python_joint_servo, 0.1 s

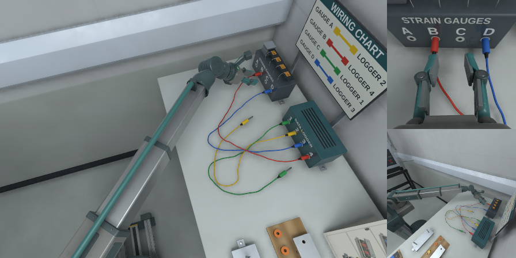R joints 45 91 218 220 137 53 56, 692 -822 75, 4 -82 -57, -100 -5 0, 40. Torso joints 600. Base. Camera 159 -438 804, 45 -10 -89, -28 -96 -4
arm.servo_j([0.787, 1.588, 0.218, 0.220, 2.387, 0.930, 0.984])
arm.gripper.move(0.040)
torso.move(0.600)
base.move(0.000, 0.000, 0.000)

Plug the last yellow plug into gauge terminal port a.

arm.servo_j([0.828, 1.594, 0.180, 0.182, 2.511, 0.847, 0.817])
